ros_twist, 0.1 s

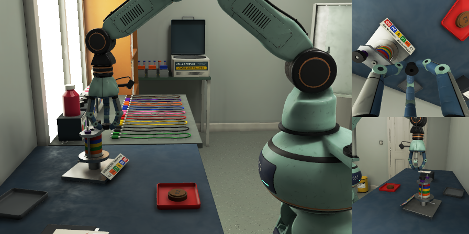R 571 -92 189, -1 0 -100, -3 100 0, 22, tips 0 -17 146, 19 11 146, -17 10 146. Base. Camera 416 1029 516, -5 -96 -26, -100 5 0

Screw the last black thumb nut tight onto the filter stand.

twist: {linear: {x: 0.147, y: -0.113, z: 0.081}, angular: {x: 0.00, y: 0.01, z: 1.96}}
gripper: {position: 0.008}
thumb: {thumb_x: 0.000, thumb_y: 0.000, thumb_z: 0.000}
index: {index_x: 0.000, index_y: 0.000, index_z: 0.000}
middle: {middle_x: 0.000, middle_y: 0.000, middle_z: 0.000}
cmd_vel: {linear: {x: 0.000, y: 0.000}, angular: {z: 0.00}}
